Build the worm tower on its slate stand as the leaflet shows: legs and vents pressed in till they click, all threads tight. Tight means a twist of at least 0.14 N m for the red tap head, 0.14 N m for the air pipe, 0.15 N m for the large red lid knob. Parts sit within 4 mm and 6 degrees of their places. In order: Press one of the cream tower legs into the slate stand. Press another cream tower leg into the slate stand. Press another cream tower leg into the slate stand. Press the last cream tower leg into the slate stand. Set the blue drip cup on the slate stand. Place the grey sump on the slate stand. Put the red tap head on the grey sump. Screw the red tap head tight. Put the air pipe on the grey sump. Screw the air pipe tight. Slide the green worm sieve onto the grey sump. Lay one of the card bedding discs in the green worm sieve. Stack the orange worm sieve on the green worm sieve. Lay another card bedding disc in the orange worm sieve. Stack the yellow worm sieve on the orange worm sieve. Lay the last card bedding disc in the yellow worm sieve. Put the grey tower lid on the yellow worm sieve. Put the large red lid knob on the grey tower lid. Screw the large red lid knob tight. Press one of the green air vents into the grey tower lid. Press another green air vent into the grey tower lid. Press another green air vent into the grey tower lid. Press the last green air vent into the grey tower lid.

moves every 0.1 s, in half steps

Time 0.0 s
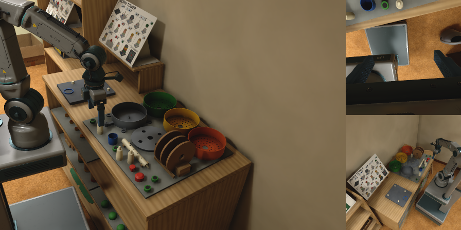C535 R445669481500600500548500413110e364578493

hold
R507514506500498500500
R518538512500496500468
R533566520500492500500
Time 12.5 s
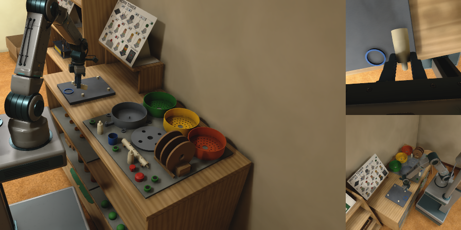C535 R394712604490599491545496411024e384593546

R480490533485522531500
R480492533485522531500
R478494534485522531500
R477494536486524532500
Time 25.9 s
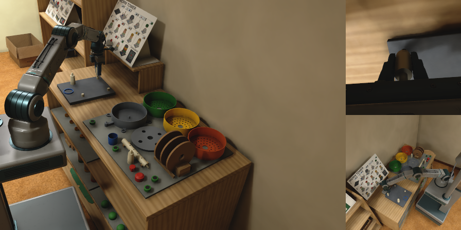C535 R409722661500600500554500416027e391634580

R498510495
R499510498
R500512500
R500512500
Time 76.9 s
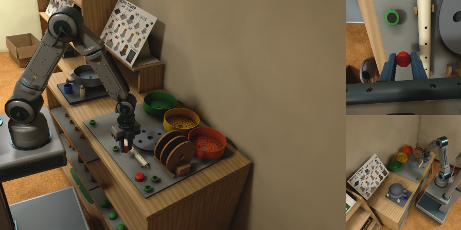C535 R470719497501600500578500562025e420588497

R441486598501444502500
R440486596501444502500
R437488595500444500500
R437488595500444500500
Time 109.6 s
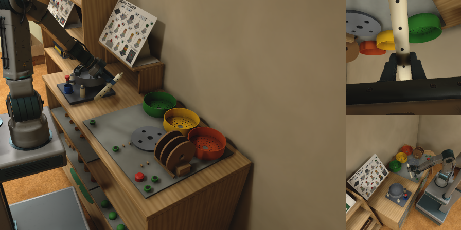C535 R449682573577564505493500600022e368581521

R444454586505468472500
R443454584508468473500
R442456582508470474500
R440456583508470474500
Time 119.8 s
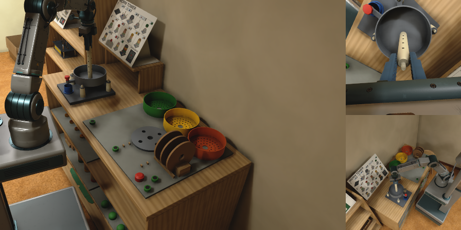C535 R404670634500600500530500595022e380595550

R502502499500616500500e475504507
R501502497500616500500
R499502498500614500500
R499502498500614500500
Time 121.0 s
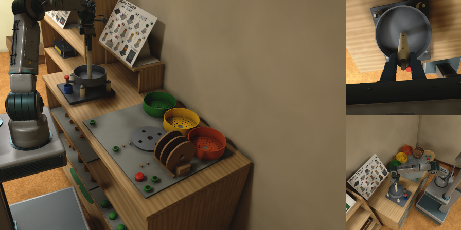C535 R404670634500600500541500409022e366599555

R497502499500616500500
R499502498499616503500
R500502500499614503500e472516515
R498502501500614500500
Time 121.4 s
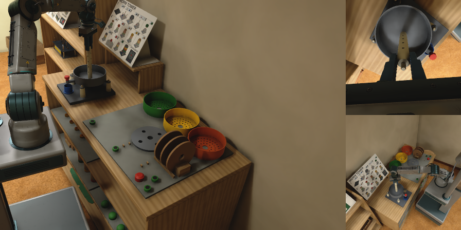C535 R404671634500600500462500407022e361602557

R497502499500614500500
R499502498500614500500
R500502500500606500500
R500502500500580500500e480520513
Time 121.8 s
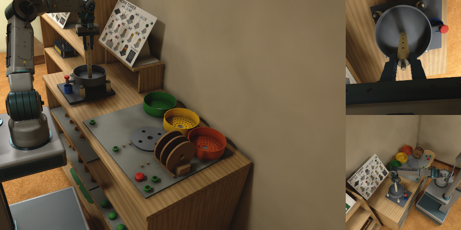C535 R404671634500600500409500459022e356605560

R500502500500554500500
R500502500500540500500
R500502500500536500500
R500502500500536500500
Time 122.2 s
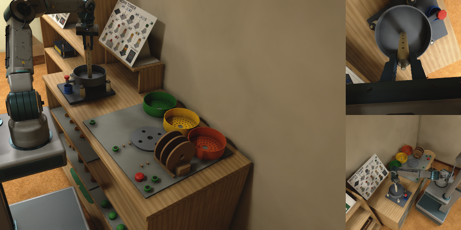C535 R403671634500600500401500487022e353608561

R500502500500546500500
R502502499500574500500
R500502500498592501500
R500502500498580501500
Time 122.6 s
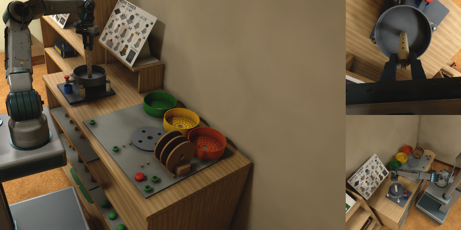C535 R403671634500600500407500538022e351610563

R502502499500554500515e488518512
R502502499500526500500
hold
hold
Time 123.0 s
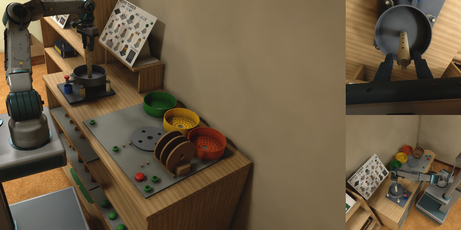C535 R404671634500600500415500553037e349613564

R500500500500488500500
R500500500500458500500
R500500500500424500500
R502498499500400500500
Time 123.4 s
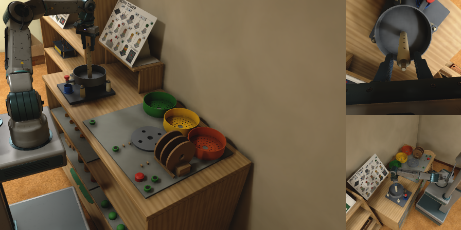C535 R404671634500600500402500519037e351611563

R502498499500390500500
R500498500500386500500e523478488
R499498498500386500500
R500500500500386500500
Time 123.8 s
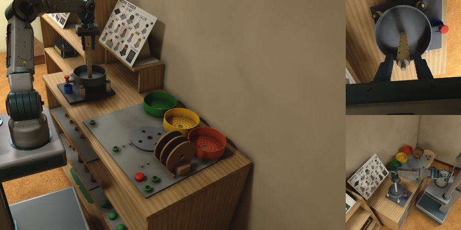C535 R403671634500600500417500444037e355606560

R502500499500386500500
R502500499500386500500e523484488
R500498500500386500500
R497498499500386500500
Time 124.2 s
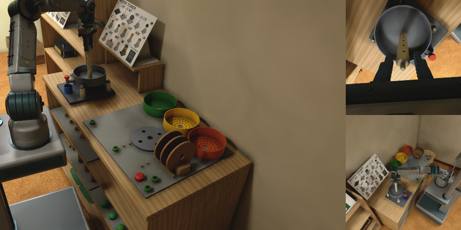C535 R404671634500600500473500404037e361602557

R500498500500386500500
R500500500500386500500e522488490
R500500500500386500500
R500500500500386500500
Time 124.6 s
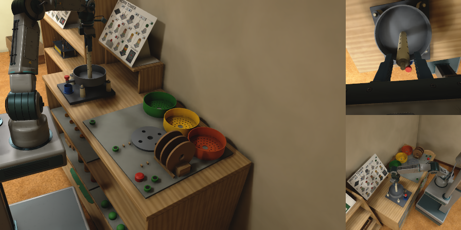C535 R403671634500600500559500419037e366599555

R502498499500384500500
R502500499500384500500e523492492
R500500500500386500500
R499500498500386500500
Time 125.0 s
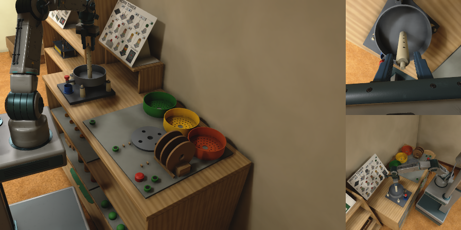C535 R404671634500600500599500487037e371597553

R500498500500394500500
R500500500500422500500
R500500500500448500500
R499500498500460500500
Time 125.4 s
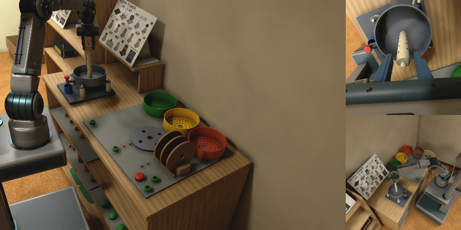C535 R404671634500600500593500538037e375596552

R500498500500462500500e502500499
R500500500500462500500
R500500500500454500500
R502500499500428500500
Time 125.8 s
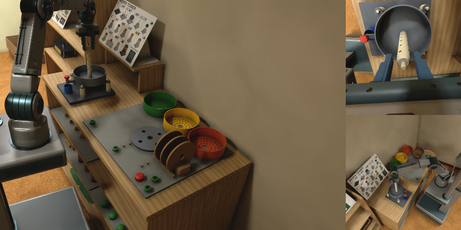C535 R404671634500600500577500564037e376596552

R502498499500402500500
R500500500500388500500
R500500500500386500500e516496493
R499500498502386499500
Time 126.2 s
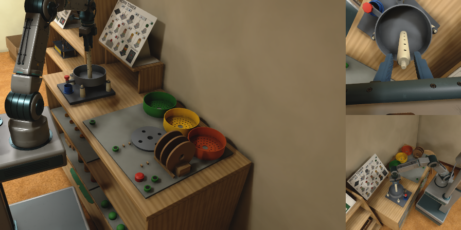C535 R404671634500600500520500598037e380595550

R499500498502386499500
R502498499500386500500
R502498499500386500500
R500500500500386500500e516502497
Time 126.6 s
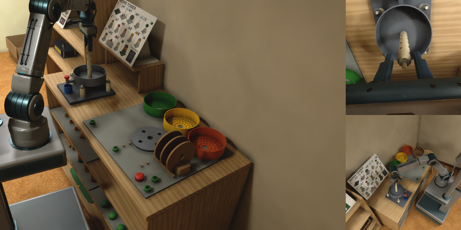C535 R404671634500600500435500576037e385595549

R500500500500394500500
R498500501500418500500
R500500500500446500500
R500500500500474500500
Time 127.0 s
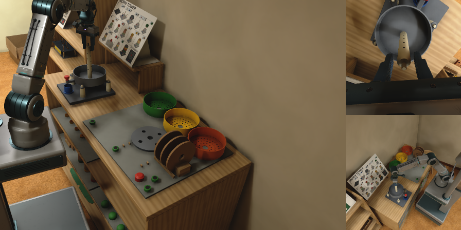C535 R404671634500600500407500536037e387595549

R500500500
R500500500
R499498498500500500500
R500498500500500500474
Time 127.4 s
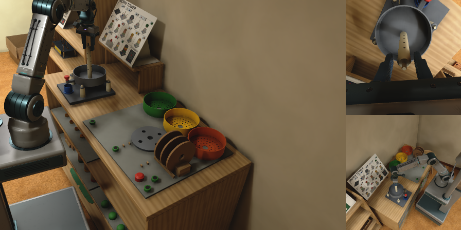C535 R404671634500600500406500533037e388595549

R500500500
hold
hold
hold
R500500500500526500500
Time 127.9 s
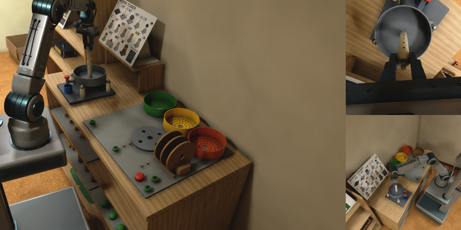C535 R404671634500600500406500533023e388595549

R500500500500560500500
R500500500500590500500
R500500500500606500500
R502502499500612500500e476498504
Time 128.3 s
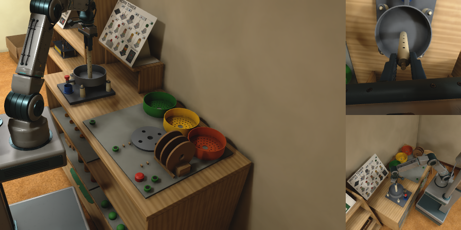C535 R404671634500600500437500577023e385595549

R502502499500614500500
R499502498500614500500
R500502500500614500500
R501502497500614500500
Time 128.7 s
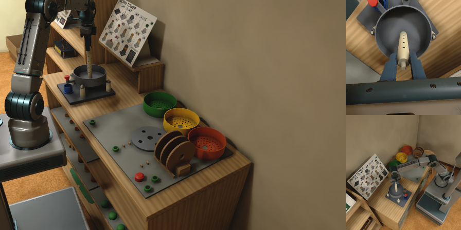C535 R404671634500600500511500599023e381595550

R501502497500616500500e474504505
R501502497500616500500
R500502500500614500500
R500502500500614500500
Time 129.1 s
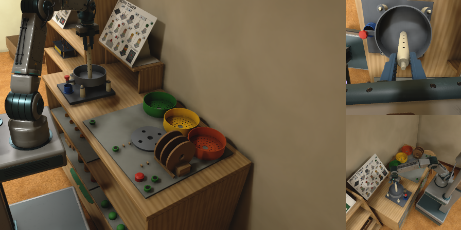C535 R404671634500600500580500561023e376596551

R499502498500614500500
R499502498500614500500e471508508
R501502497500614500500
R499502498500616500500
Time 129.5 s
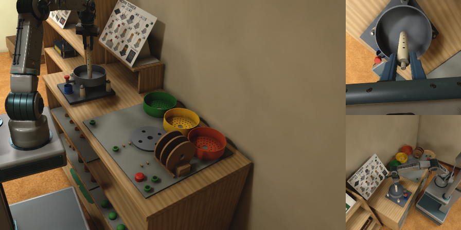C535 R404671634500600500599500485023e371597553

R499502498498616501500
R499502498498614501500
R499502498498614501500e473512512
R499502498500614500500
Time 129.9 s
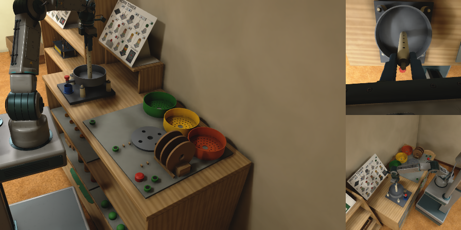C535 R404671634500600500558500418023e367599555

R499502498500614500500
R499502498500614500500
R499502498500614500500e472516515
R500502500500614500500
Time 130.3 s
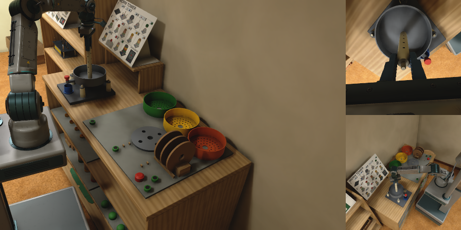C535 R404671634500600500482500402023e361602557

R500502500500616500500
R500502500500616500500
R500502500500614500500e472522515
R500502500500614500500
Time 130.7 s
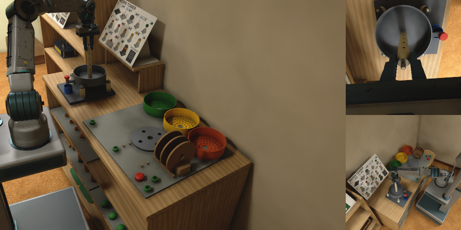C535 R404671634500600500416500445023e356605560

R500502500500614500500
R500502500500614500500
R500502500500614500500e475528518
R500502500500596500500
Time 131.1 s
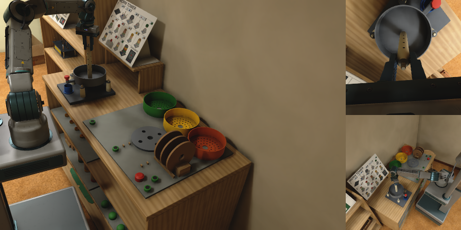C535 R404671634500600500402500522023e351610562

R500502500500570500515
R502502499500538500500
R502502499500516500500
hold
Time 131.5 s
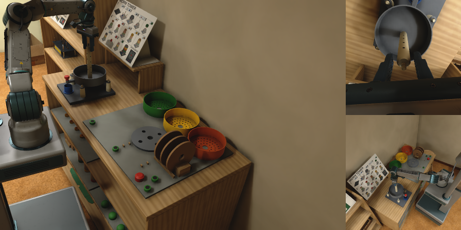C535 R404671634500600500415500553038e349612564

R500500500500498500500
R500500500500474500500
R500500500500440500500
R501498497500410500500e517480488
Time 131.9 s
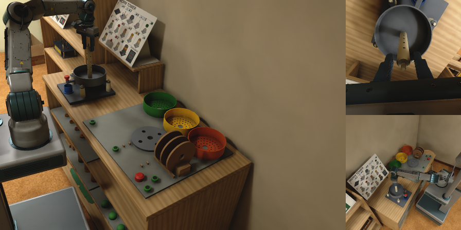C535 R404671634500600500407500536038e350611563

R502498499500394500500
R500500500500388500500
R500500500500386500500e523478488
R499498498500384500500
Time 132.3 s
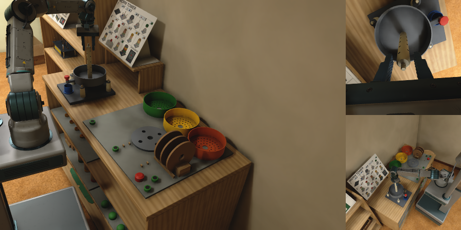C535 R404671634500600500408500462038e355606560

R500498500500384500500
R500498500500386500500
R500500500500386500500e524486490
R499500498500386500500
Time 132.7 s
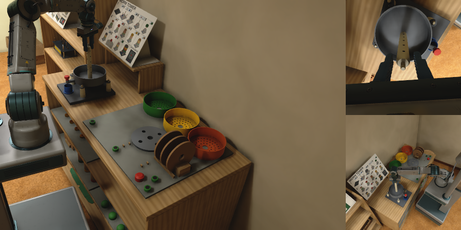C535 R404671634500600500464500407038e360603558

R500500500500386500500
R502498499500386500500
R500498500500386500500e525488491
R500498500500386500500
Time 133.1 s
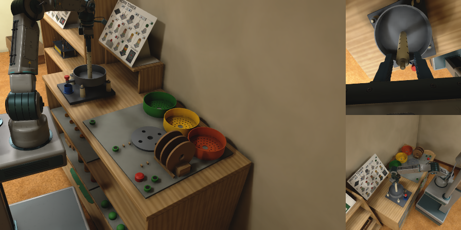C535 R404671634500600500542500409038e365600555

R500500500500386500500
R502500499500386500500
R501500497500386500500e521492493
R500498500500386500500
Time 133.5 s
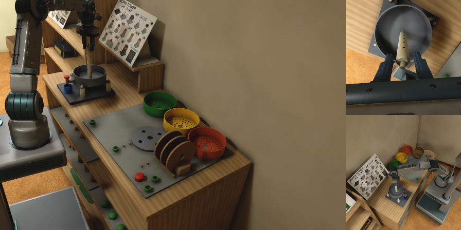C535 R404671634500600500594500467038e370598553

R500500500500386500500
R502500499500384500500
R502500499500384500500
R500498500500386500500e517496495
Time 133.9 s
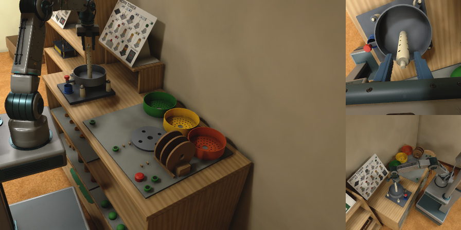C535 R404671634500600500589500546038e376596552

R500500500500386500500
R497500499500386500500
R500500500502386499500
R500500500502386499500
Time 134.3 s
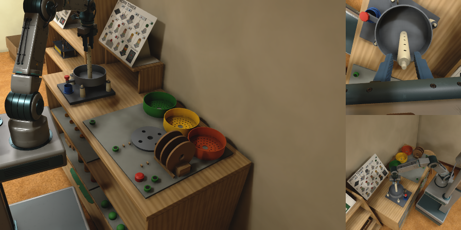C535 R404671634500600500529500596038e380595551

R500500500500386500500
R502498499500386500500e517498495
R502498499500386500500
R499500498502386499500
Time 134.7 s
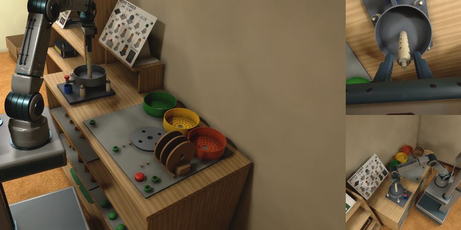C535 R404671634500600500452500588038e384595550

R500500500500386500500
R500500500500404500500
R500500500500432500500
R500500500500462500500
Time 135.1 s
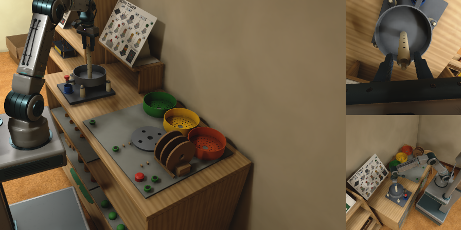C535 R404671634500600500408500539038e388595549

R500498500500484500500
R500500500
hold
hold
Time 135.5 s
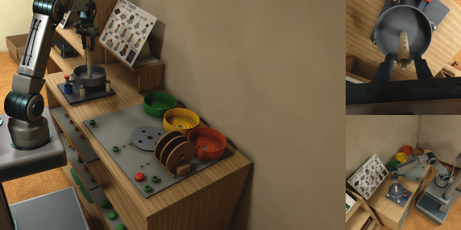C535 R404671634500600500405500533038e388595549

R500500500500500500474
hold
hold
hold
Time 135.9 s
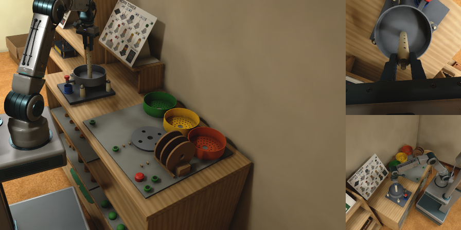C535 R404671634500600500405500533023e388595549

R502500499500512500500
R502500499500542500500e486500502
R502500499500576500500
R500500500500600500500
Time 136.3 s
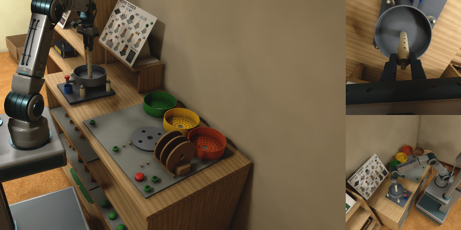C535 R404671634500600500418500557022e386595549

R500500500500610500500
R500500500500612500500
R499500498500612500500
R499500498500614500500e474500505
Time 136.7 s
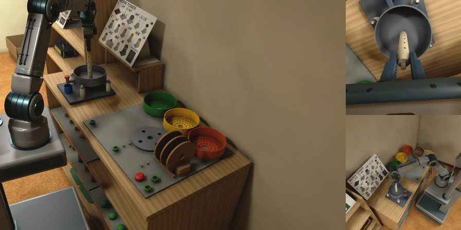C535 R404671634500600500481500598022e383595550

R499500498500614500500
R500500500500614500500
R502500499500614500500
R502500499500614500500e475506507
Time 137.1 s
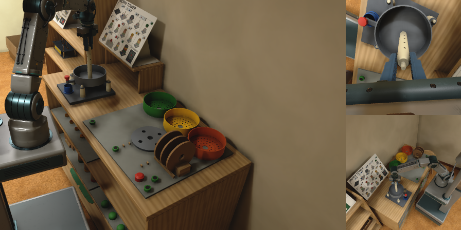C535 R404671634500600500557500582022e378596551

R500500500500614500500
R500500500500614500500
R499500498500614500500
R499500498500614500500
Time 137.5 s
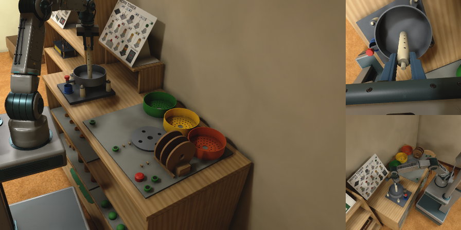C535 R404671634500600500597500526022e373597552

R499500498500614500500e472508510
R500502500500612500500
R499502498500612500500
R499502498500614500500
